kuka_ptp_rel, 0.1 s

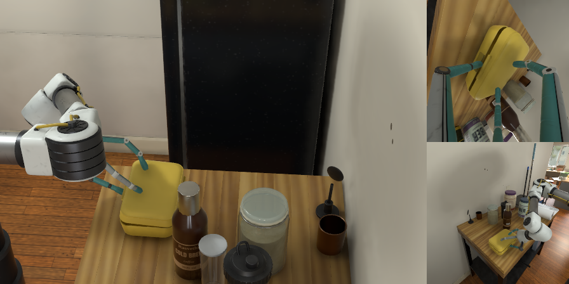R joints 101 15 -106 132 -130 96 -59, 441 8 86, 70 -2 -72, 72 -1 70, 82, tips 0 -48 199, 41 23 199, -41 24 199. Torso joints 419. Base. Camera 727 -1244 1288, -5 76 -64, 100 7 0

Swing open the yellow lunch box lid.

PTP_REL {A1 1.31, A2 2.11, A3 1.81, A4 -1.50, A5 3.70, A6 -2.22, A7 -3.51}
